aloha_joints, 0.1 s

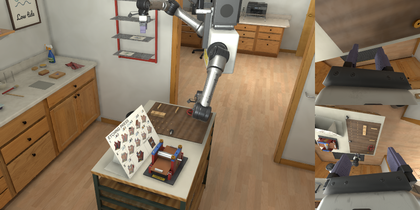R joints 122 21 -99 79 -62 98 -123, 544 -87 699, 0 0 -100, 0 -100 0, 94. L joints 23 45 -102 133 14 -85 52, 112 157 128, 0 0 -100, -71 -70 0, 45. Torso joints 749. Base. Camera 345 1841 1195, 4 -86 -50, -100 -5 1
[0.402, 0.783, -1.784, 2.313, 0.248, -1.481, 0.911, 0.48, 2.123, 0.372, -1.733, 1.383, -1.075, 1.713, -2.138, 1.00, 0.749, 0.000, 0.000, 0.000]

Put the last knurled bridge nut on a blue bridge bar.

[0.311, 0.635, -1.753, 2.234, 0.194, -1.553, 1.074, 0.48, 2.125, 0.372, -1.732, 1.380, -1.074, 1.715, -2.140, 1.00, 0.747, 0.000, 0.000, 0.000]
